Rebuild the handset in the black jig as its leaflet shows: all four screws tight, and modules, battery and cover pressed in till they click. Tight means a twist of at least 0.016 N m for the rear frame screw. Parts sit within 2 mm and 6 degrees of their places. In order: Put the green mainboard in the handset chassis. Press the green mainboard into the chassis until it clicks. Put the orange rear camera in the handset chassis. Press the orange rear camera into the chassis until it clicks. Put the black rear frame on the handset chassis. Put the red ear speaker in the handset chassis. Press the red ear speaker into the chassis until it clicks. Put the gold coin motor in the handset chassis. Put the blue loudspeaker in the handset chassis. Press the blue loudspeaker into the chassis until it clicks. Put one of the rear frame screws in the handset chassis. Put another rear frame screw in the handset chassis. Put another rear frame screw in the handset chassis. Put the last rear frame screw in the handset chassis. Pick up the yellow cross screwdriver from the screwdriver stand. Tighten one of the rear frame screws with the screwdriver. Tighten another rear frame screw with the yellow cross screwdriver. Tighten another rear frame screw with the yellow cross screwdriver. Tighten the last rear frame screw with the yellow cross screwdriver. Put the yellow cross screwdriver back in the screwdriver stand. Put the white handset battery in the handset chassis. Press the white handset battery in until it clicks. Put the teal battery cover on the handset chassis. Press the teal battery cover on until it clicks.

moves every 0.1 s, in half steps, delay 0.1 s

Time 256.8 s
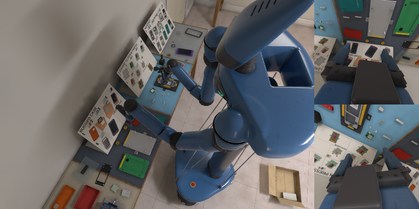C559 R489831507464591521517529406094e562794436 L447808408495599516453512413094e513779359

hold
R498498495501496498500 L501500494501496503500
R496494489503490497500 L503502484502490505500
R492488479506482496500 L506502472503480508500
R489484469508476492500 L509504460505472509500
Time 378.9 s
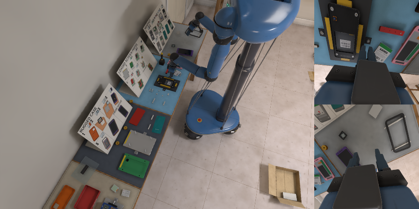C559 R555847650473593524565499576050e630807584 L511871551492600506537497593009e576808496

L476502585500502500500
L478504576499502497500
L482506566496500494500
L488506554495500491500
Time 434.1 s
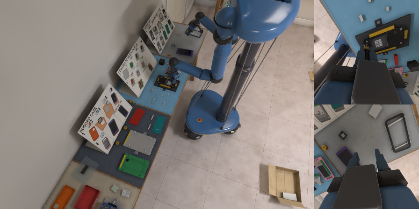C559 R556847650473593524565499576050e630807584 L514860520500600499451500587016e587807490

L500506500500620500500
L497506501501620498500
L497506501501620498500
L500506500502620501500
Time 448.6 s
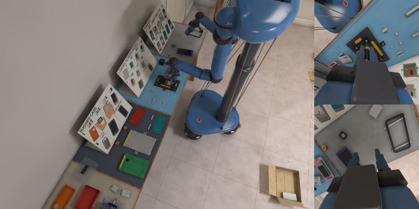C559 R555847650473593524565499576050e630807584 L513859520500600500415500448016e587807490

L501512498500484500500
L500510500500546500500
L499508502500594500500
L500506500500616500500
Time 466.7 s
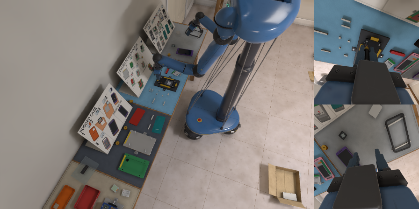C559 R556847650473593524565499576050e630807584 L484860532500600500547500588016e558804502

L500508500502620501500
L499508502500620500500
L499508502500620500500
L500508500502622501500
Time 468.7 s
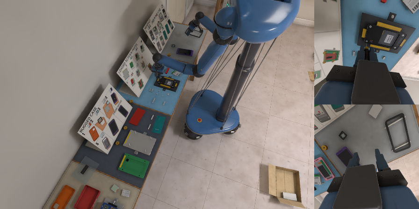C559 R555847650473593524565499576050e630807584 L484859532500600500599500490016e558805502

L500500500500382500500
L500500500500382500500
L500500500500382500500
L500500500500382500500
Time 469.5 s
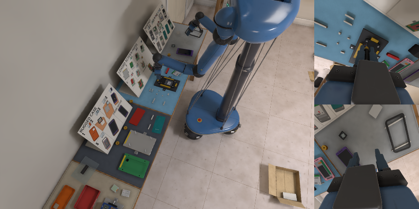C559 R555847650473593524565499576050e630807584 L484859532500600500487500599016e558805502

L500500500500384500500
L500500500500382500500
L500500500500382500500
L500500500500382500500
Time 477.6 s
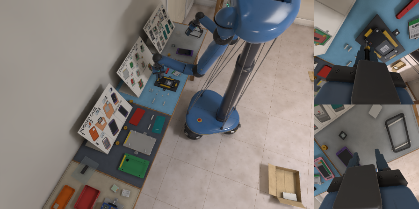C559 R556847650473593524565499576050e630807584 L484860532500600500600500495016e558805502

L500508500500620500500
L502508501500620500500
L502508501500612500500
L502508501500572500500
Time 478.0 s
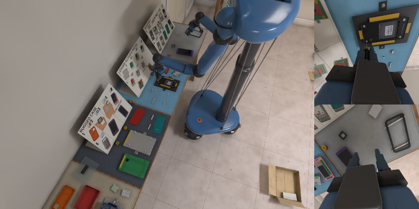C559 R555847650473593524565499576050e630807584 L484860532500600499560500420016e558805502

hold
L500508500501506498500
hold
hold
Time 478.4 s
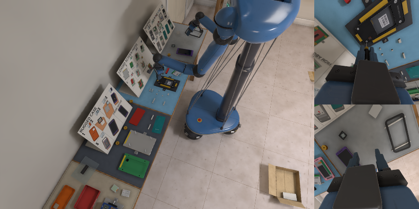C559 R556847650473593524565499576050e630807584 L484860532500600500541500409016e558804502

L500500500
L502494501500492500500
L500492500500450500500
L500496500500406500500
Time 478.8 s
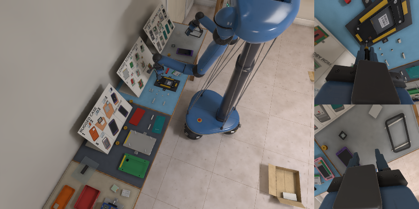C559 R555847650473593524565499576050e630807584 L484860532500600500549500413016e558805502

L500498500500388500500
L501498498500384500500
L501500498500382500500
L500500500500382500500
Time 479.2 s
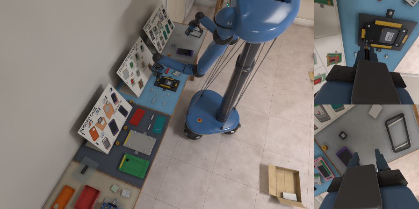C559 R555847650473593524565499576050e630807584 L484859532500600500598500479016e558805502

L500500500500382500500
L502500501500382500500
L502500501500382500500
L500498500500384500500
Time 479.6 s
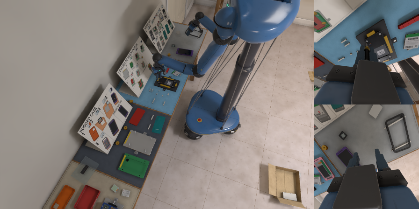C559 R555847650473593524565499576050e630807584 L484860532500600500577500563016e558805502

L500498500500382500500
L500500500500382500500
L500500500500382500500
L500500500500382500500
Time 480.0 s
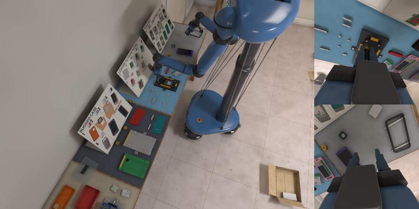C559 R555847650473593524565499576050e630807584 L484859532500600500510500599016e558805502

L500500500500382500500
L500500500500382500500
L500498500500382500500
L500498500500382500500
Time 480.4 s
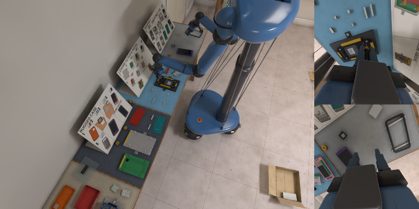C559 R555847650473593524565499576050e630807584 L484860532500600500421500562016e558805502

L500500500500382500500
L500500500500382500500
L501500498500382500500
L501500498500390500500
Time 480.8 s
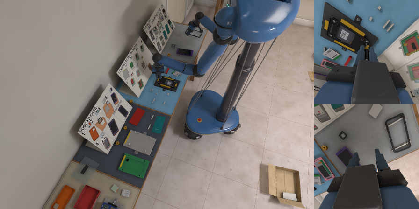C559 R555847650473593524565499576050e630807584 L484860532500600500403500477016e558805502

L502506501499432502500
L502512501499486502500
L500510500500546500500
L499508497501594498500
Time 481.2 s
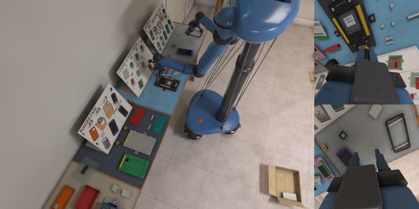C559 R556847650473593524565499576050e630807584 L484860532499600500416500445016e558805502

L500508500498616499500
L500508500498620499500
L501508498500620500500
L501508498500620500500
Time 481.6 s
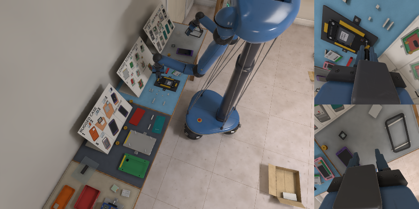C559 R556847650473593524565499576050e630807584 L484860532500600500404500527016e558805502

L501508498500620500500
L501508498500620500500
L499508497500620500500
L500508500498618499500
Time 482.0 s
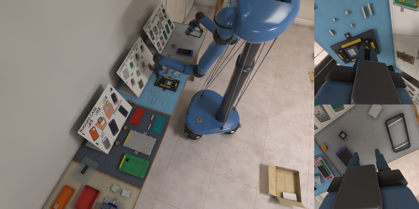C559 R556847650473593524565499576050e630807584 L485860532500600500451500587016e558805502

L498508499498620499500
L498508499500620500500
L500508500500620500500
L500508500500620500500
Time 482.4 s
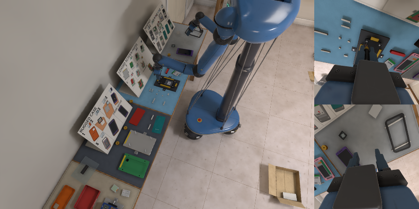C559 R556847650473593524565499576050e630807584 L484860532500600500547500588016e558805502

L500508500500620500500
L500508500500620500500
L500508500500620500500
L500508500501620498500
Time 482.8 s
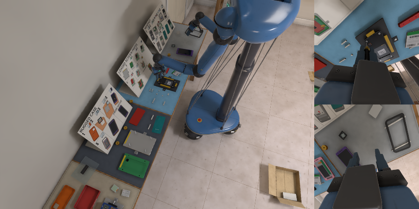C559 R556847650473593524565499576050e630807584 L484860532500600500598500518016e558805502

L500508500501620498500
L502508501500620500500
L502508501500620500500
L500508500501612498500
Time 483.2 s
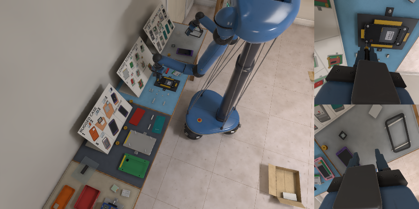C559 R555847650473593524565499576050e630807584 L484860532500600499575500434016e558805502

L500508500501572498500
hold
hold
hold
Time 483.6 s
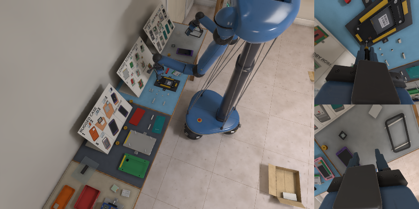C559 R556847650473593524565499576050e630807584 L484860532500600499542500409016e558804502

L502500501
L502494501500494500500
L500492500500452500500
L501496498502406501500
L501498498502386501500
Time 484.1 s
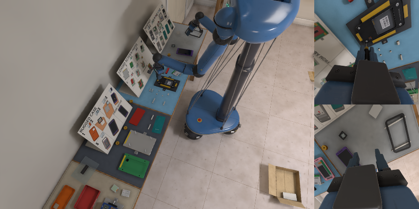C559 R555847650473593524565499576050e630807584 L484860532500600500564500423016e558805502

L500498500500384500500
L500498500500382500500
L500500500500382500500
L500500500500382500500
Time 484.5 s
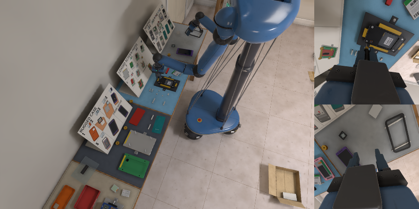C559 R555847650473593524565499576050e630807584 L484859532500600500600500501016e559805502

L500500500501382498500
L500500500501382498500
L500500500500382500500
L500500500500384500500
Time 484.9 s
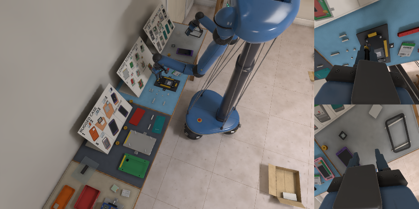C559 R555847650473593524565499576050e630807584 L484860532500600500561500579016e558805502

L500500500500382500500
L500498500500382500500
L500498500500382500500
L502500501500382500500
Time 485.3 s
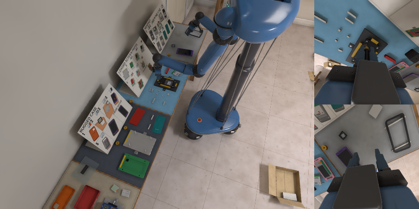C559 R555847650473593524565499576050e630807584 L484859532500600500477500597016e558805502

L502500501500382500500
L500500500500384500500
L500498500500382500500
L500498500500382500500
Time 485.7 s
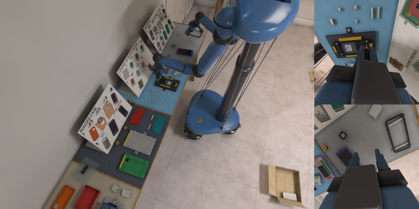C559 R555847650473593524565499576050e630807584 L484860532500600500415500553016e558805502

L500500500500382500500
L500500500500382500500
L500500500500390500500
L501506498500432500500
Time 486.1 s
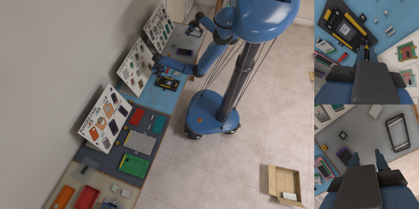C559 R555847650473593524565499576050e630807584 L484860532500600500410500456016e558805502

L501512498500484500500
L500510500500546500500
L500508500499594502500
L500508500500616500500
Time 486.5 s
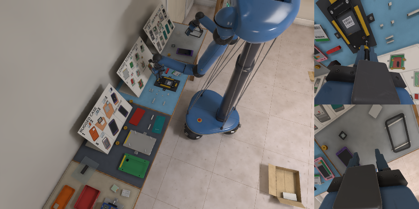C559 R556847650473593524565499576050e630807584 L484860532500600500412500452016e558804502

L500508500500620500500
L500508500500620500500
L498508499500620500500
L498508499500620500500
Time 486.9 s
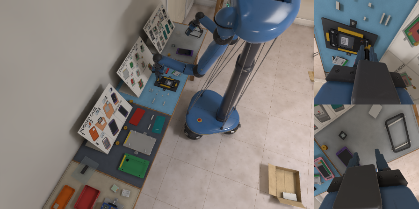C559 R556847650473593524565499576050e630807584 L484860532500600500407500537016e558805502

L498508499500620500500
L498508499500620500500
L498508499500620500500
L498508499502620501500
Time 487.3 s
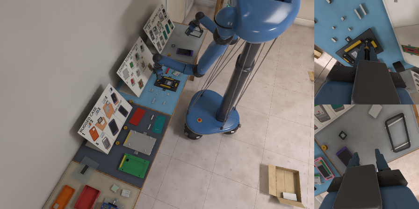C559 R556847650473593524565499576050e630807584 L484860532501600500482500598016e558804502

L498508499502620501500
L499508502499620502500
L499508502499620502500
L500508500502620501500
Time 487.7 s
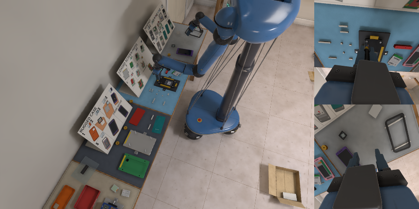C559 R556847650473593524565499576050e630807584 L484860532500600500557500582016e558804502

L500508500502620501500
L499508502500620500500
L499508502500620500500
L499508502500622500500
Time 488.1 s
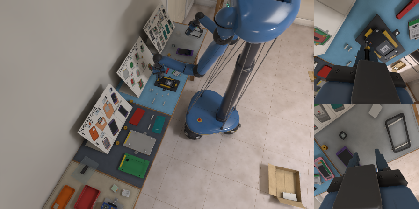C559 R556847650473593524565499576050e630807584 L484860532500600499600500496016e558804502

L500508500500622500500
L500508500501622498500
L501508498503614499500
L503508499502570501500
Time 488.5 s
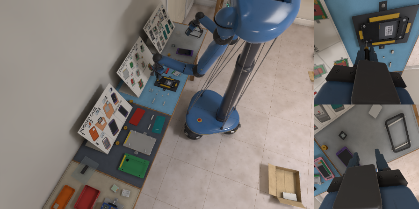C559 R556847650473593524565499576050e630807584 L484860532500600500559499420016e558804502

L502508501500526500500
hold
L500508500
L500506500
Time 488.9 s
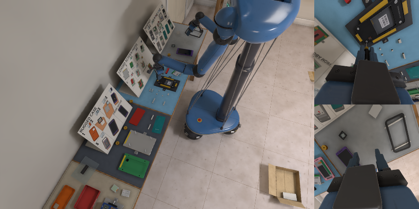C559 R556847650473593524565499576050e630807584 L484860532500600500542500409016e558805502

L500500500
L503492499500498500500
L506488501500480500500
L513488501500458500500
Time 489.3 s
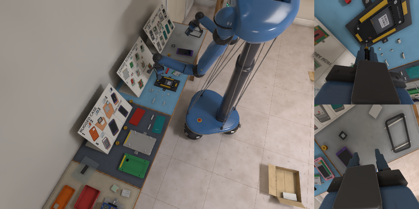C559 R555847650473593524565499576050e630807584 L485859532500600500548500412016e559805502

L522488501500432500500
L528486501500412500500
L528490501500404500500
L529496499501402498500
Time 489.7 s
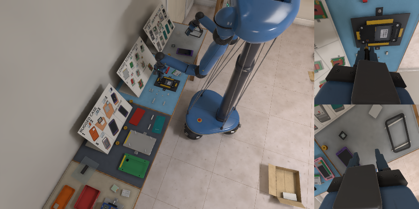C559 R555847650473593524565499576050e630807584 L490857532500600500590500456016e563806500

L529498499501402498500
L528500501500402500500
L528500501500402500500
L530500502500400500500
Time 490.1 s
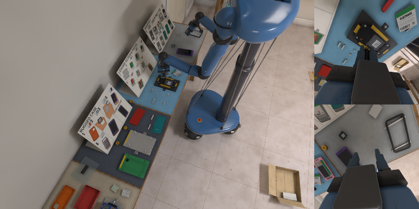C559 R555847650473593524565499576050e630807584 L496857532500600500596500529016e568807498

L530500502500402500500
L529500499500402500500
L527500499501400498500
L528500501501402498500
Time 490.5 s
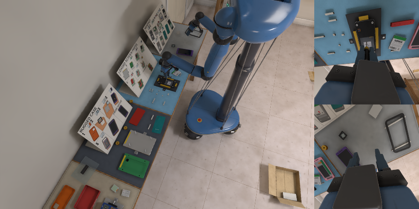C559 R555847650473593524565499576050e630807584 L503857532500600500550500587016e573807496

L530500502500402500500
L530500500500402500500
L528500501500402500500
L526500500501402498500
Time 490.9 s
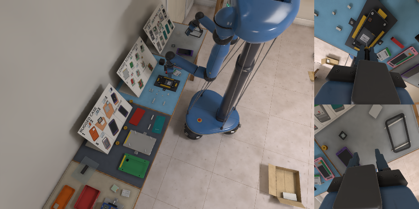C559 R555847650473593524565499576050e630807584 L509857533500600500478500597016e578808494

L528500501500400500500
L530500502500400500500
L528500501500402500500
L526498500500406500500
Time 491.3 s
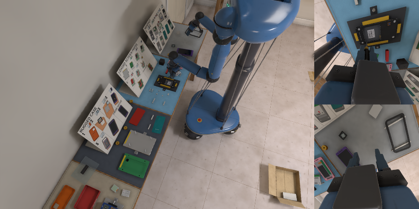C559 R555847650473593524565499576050e630807584 L515857533500600500417500556016e583808491

L524500500500424500500
L517500501500444500500
L508500501500470500500
hold
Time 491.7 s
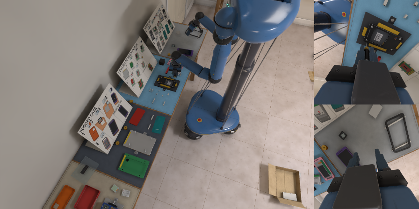C559 R555847650473593524565499576050e630807584 L519857533500600500401500517016e585808490

hold
hold
hold
L501508498500498500500
L499516497
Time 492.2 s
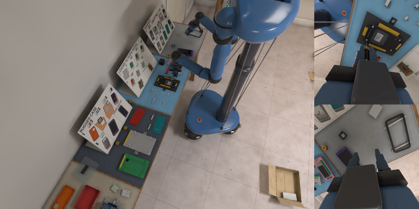C559 R555847650473593524565499576050e630807584 L519857533500600500401500515016e585808490

L499516497
L500510500
L500508500
L500508500500508500500
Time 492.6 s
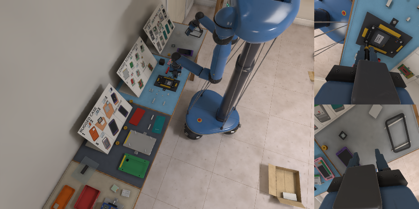C559 R555847650473593524565499576050e630807584 L519860533500600500401500514016e585807489

L500508500500546500500
L500508500500588500500
L500508500500606500500
L498508499501610498500
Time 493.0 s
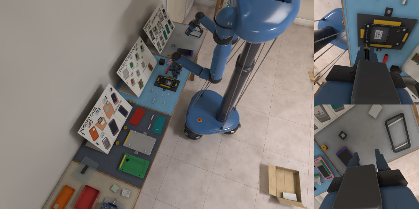C559 R556847650473593524565499576050e630807584 L519860533500600500423500563016e585807489

L498508499501612498500
L499508497502610501500
L499508497502610501500
L498506499500610500500
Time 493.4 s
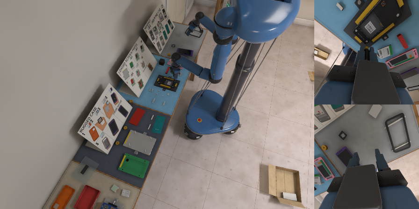C559 R556847650473593524565499576050e630807584 L519860533500600501495499600016e586807489

L500506500499610502500
L500506500499610502500
L498506499500610500500
L498506499500610500500
